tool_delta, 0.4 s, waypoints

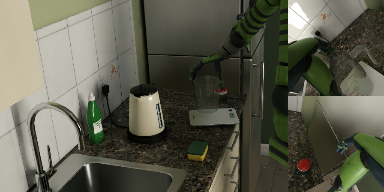R 428 561 1926, 0 100 0, -39 0 92, 118, tips 15 -28 141, 23 110 144, 6 110 144. L 236 657 1712, -19 98 -10, 90 14 -41, 117, tips 15 25 141, 23 -107 144, 6 -107 144. Camera 835, -3 37 93, 100 8 0

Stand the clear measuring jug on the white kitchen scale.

R500500500500500500500 L502514518500499500485t499495501i499514502m500509500
